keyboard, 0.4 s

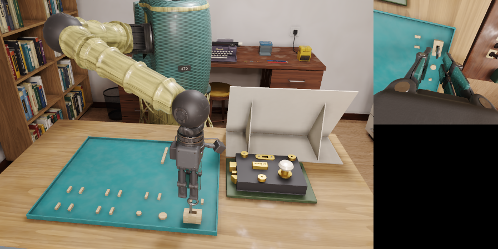R 6 524 618, -1 100 0, -22 0 -98, 28. Base. Camera 641, 0 48 88, 100 0 0

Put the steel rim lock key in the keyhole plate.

> a7 s6 q4
